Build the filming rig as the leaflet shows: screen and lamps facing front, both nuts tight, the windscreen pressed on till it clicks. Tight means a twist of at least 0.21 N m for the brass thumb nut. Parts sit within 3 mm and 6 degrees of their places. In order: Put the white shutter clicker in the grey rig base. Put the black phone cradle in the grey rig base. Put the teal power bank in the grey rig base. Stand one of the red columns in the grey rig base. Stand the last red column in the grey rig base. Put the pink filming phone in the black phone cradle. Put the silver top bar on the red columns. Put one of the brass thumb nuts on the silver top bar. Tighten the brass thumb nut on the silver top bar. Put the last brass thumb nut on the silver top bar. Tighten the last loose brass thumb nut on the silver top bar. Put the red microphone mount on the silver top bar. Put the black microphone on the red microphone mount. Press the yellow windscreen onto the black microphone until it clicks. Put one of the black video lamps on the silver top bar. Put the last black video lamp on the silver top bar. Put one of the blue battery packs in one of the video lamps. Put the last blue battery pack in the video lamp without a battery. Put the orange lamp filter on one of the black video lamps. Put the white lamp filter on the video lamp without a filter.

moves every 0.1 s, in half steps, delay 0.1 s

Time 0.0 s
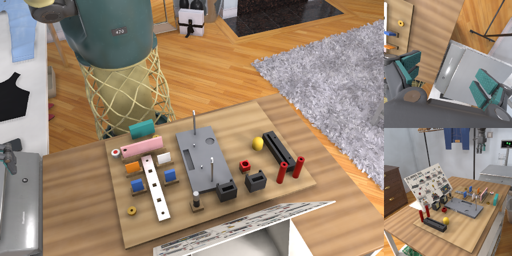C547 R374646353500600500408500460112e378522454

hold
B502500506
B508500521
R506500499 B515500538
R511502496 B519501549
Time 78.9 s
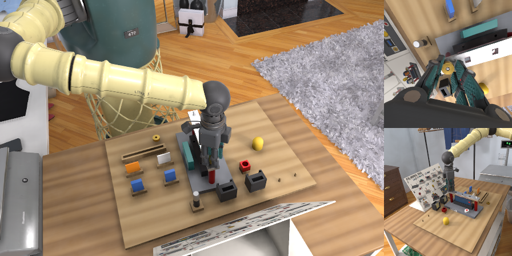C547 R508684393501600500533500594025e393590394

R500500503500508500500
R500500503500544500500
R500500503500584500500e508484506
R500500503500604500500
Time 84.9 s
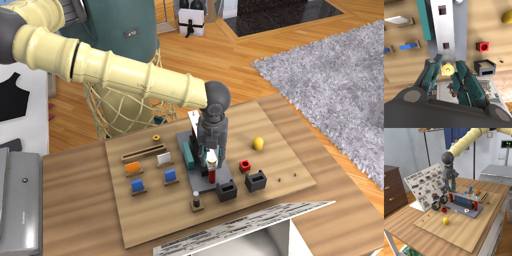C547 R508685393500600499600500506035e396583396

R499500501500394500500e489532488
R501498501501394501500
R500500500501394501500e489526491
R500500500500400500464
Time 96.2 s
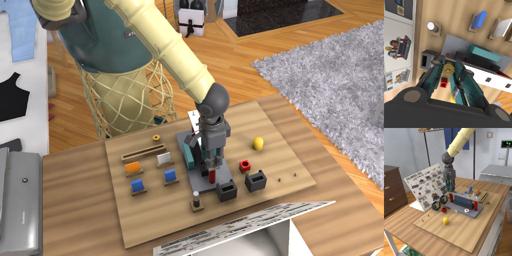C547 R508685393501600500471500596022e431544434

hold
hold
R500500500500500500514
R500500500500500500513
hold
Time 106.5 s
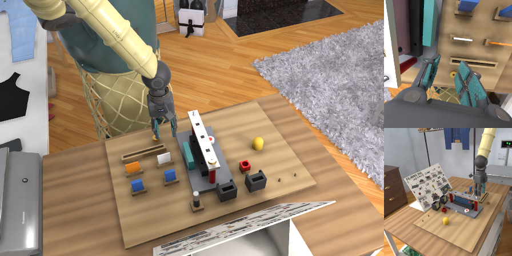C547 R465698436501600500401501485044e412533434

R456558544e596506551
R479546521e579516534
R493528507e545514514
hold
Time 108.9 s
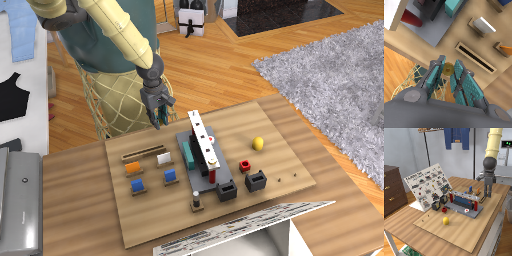C547 R465693445500600500431500428022e402532430

R534460502500406500500e444536446
R535466503500406500500e459538454
R535472501501408501500e470540460
R535476501501408501500e477540462
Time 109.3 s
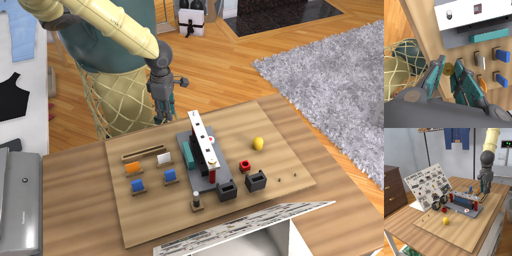C547 R471685445500600499485499401022e394538422

R535478501501408499500e484540464
R534478502501408499500e489538467
R534482502500408500500e495538470
R534484502500406500500e500538473
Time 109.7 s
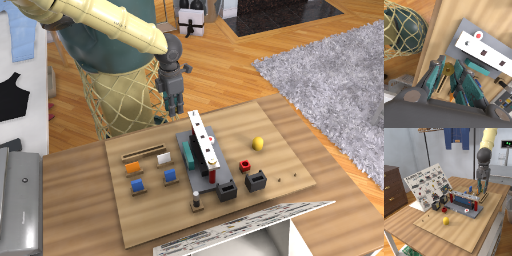C547 R480679445500600500558500419022e390548413

R535486501500406500500e504538475
R534488502500408500500e506538476
R534492502500408500500e510538478
R534494502501408499500e511536479
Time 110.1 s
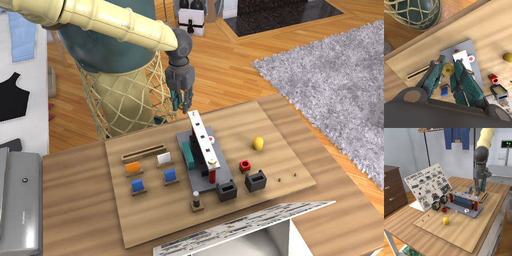C547 R486677445500600500594500467022e391555409

R533498500501412499500e517538483
R530502500500420500500e515536484
R523508501500440500500e515530487
R514512501500462500500
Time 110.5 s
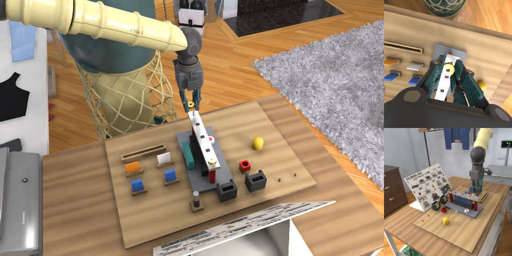C547 R493676445500600500593500536022e395564405

R507508502499482499500
R501504501
hold
hold
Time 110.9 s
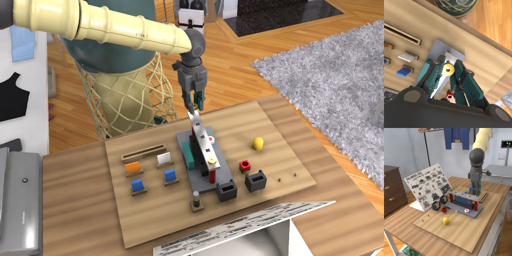C547 R495678445500600500588500547022e396565404

hold
R500504503
R500508503501500499500
R499510501
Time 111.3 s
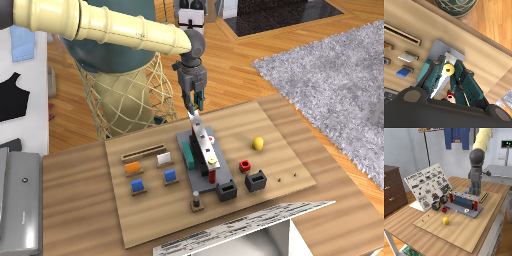C547 R495679446501600500589499547022e396565404

R500510500
R500510500
R500508500
R500508500
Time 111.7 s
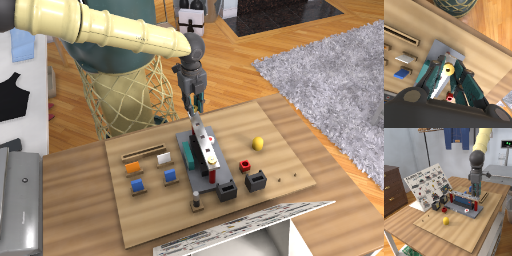C547 R495681445501600500589499547022e396566404

R499508501
R500510500
R501510501
R501510501
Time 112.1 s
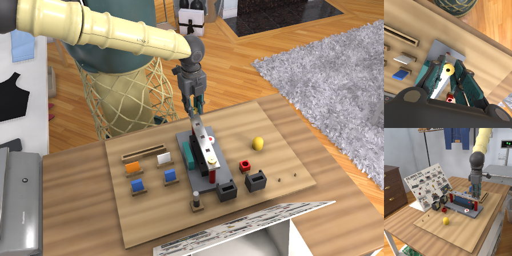C547 R495683445501600500589499547022e397567403

R500508500
R500504500
hold
hold
hold
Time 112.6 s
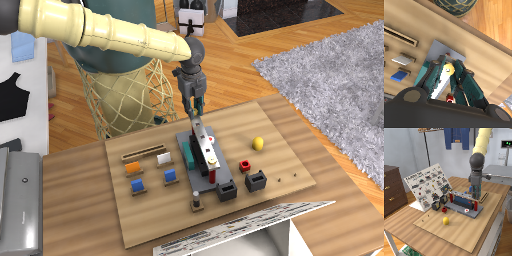C547 R495684446501600501589499547022e398568403

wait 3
R500500500500506500500
R500500500500542500500
R500500500499582501500e514470519
R501500501499602501500
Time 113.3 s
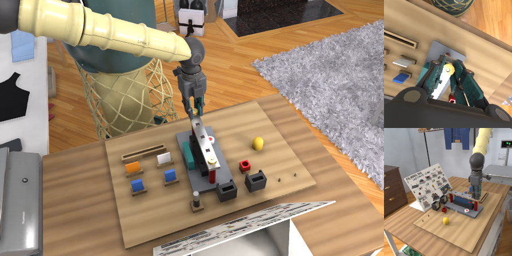C547 R495684446501600501594499535022e398566404

R500500500499606499500e518460527
R500500500497608500500
R500500500499608501500e524458533
R500500500499608501500
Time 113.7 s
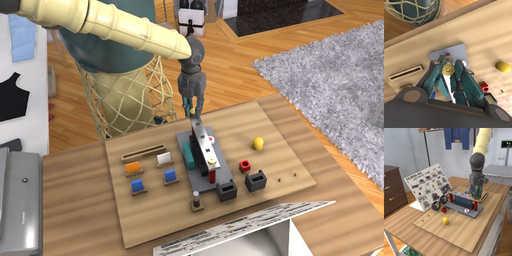C547 R495684446501600500587499450022e403556411

R500500500497608500500e526456538
R500500500497610500500
R500500500500610500500
R500500500500608500500e532452551
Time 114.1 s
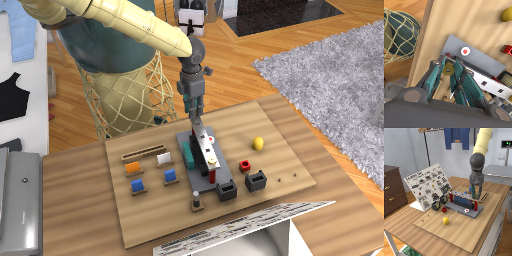C547 R495684446500600499524499403022e409546420

R500500500497608500500
R500500500497608500500e536454559
R500500500499608501500
R499500499499608501500
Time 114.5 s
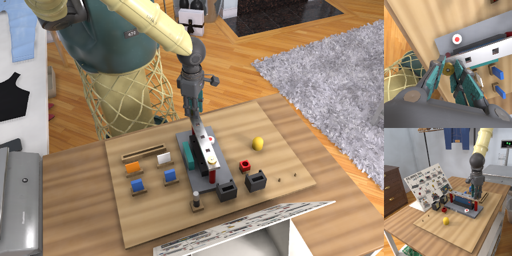C547 R495684446500600500446500416022e416536432

R499500499497608500500
R499500499497608500500e544462573
R499500499499608501500
R499500499499608501500
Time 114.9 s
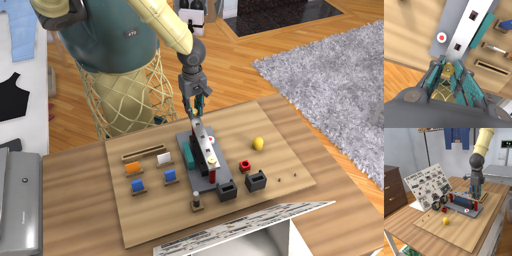C547 R495685446500600500404500471022e423530443

R499498499497608500500
R499498499497608500500e543480572
R499498499499604501500
R499498499499568501500
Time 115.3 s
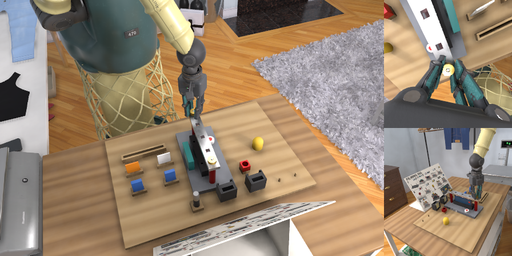C547 R495685446500600501418499557022e434524461

hold
R499498499499504501500
hold
R500500500
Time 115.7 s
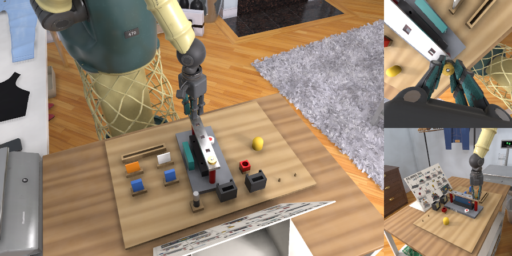C547 R495685446500600501432499573022e435524464

hold
hold
hold
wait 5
R500500500500500500515
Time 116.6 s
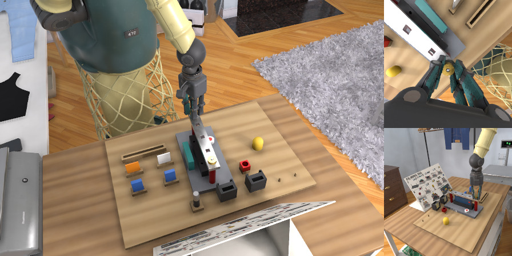C547 R495685446500600501432499573022e436524464

R500500500500500500513
hold
hold
R500500500500474500500
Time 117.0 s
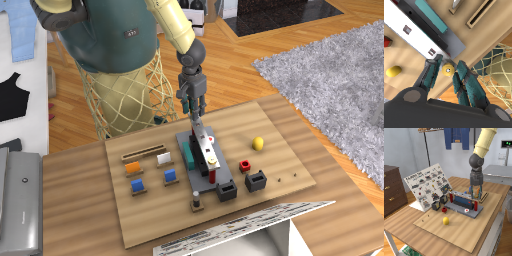C547 R495685446500600501432499573035e435524464

R500500500499428499500
R499500499500396497500e457514431
R499500499501384499500
R500500500500382500500e450530416
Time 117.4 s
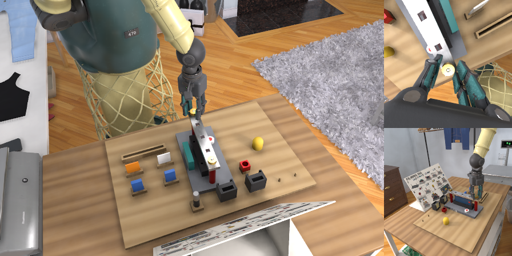C547 R495685446501600501403500525035e428526452

R501500501500384500500
R501500501501384501500e452540419
R500500500501384501500e454544421
R500500500500384500500e456548424
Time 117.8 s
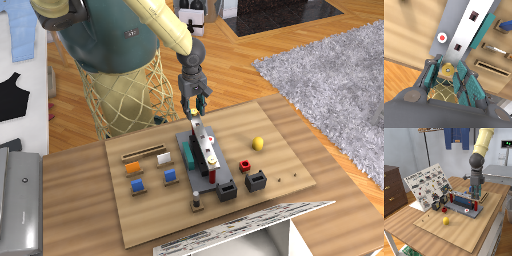C547 R495684446500600501413500451035e420532439

R500500500500384500500
R500500503500384500500e463552437
R500500503500384500500
R500500500500386500500e465552446
